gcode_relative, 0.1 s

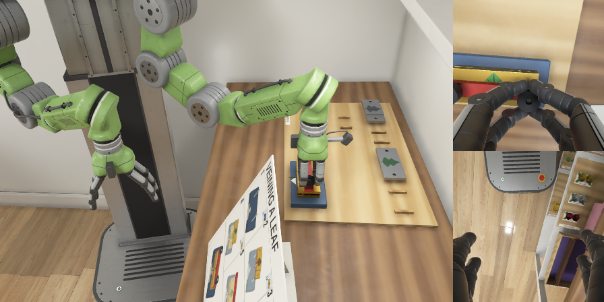R 316 38 92, 0 0 -100, 0 100 0, 126, tips 18 -74 147, 18 74 147, -18 74 147, -18 -74 147. L 330 494 78, 0 0 -100, 98 -19 0, 0, tips 20 6 145, 18 -7 146, -18 -6 145, -18 7 146. Base. Camera 1057 242 755, -79 6 -61, 12 99 -7

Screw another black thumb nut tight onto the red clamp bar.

T2 G91 G1 X0.0 Y0.1 Z0.9 A-0.1 B0.1 C0.1 S0.0
T2 M100 (thumb) 0.0 5.1 1.8
T2 M100 (index) -1.0 -7.0 3.0
T2 M100 (middle) 0.0 -6.3 2.9
T2 M100 (ring) 0.0 7.0 2.7
